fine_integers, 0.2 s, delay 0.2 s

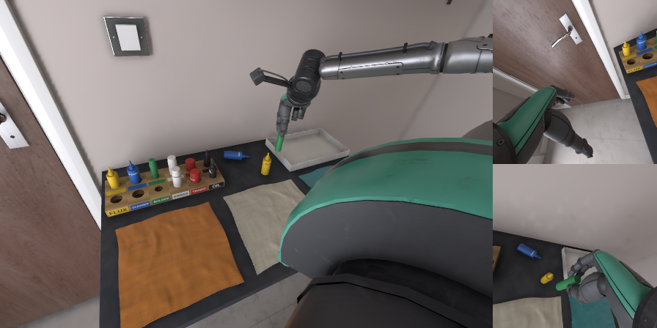R 359 -578 202, 0 -1 -100, 56 -83 0, 13, tips 15 33 124, 24 61 125, 6 61 125, -10 42 57, -22 42 52. L 461 64 192, 0 0 -100, -100 0 0, 96, tips 15 12 123, 21 -106 124, 4 -106 125, -13 -107 122, -28 -104 102. Base. Head -50 35. Camera 104 -68 522, 45 -63 -63, -76 -64 8
35948,-57779,20227,30012,9122,-31,1276,1530,3336,12424,2395,6091,12536,592,6131,12530,-1030,4182,5685,-2179,4154,5151,46080,6402,19218,22222,-22200,-10,9600,1513,1200,12309,2107,-10569,12422,401,-10623,12529,-1251,-10688,12155,-2812,-10440,10220,0,0,0,-8777,6181

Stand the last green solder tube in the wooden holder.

39782,-52490,20118,30112,8799,-52,0,1530,4286,12124,2295,5541,12336,588,5639,12336,-1049,4201,5674,-2129,4115,5171,46132,6377,19187,22219,-22199,-9,9600,1513,1200,12309,2107,-10569,12422,401,-10623,12529,-1251,-10688,12155,-2812,-10440,10220,3,-2,-1,-8768,6181
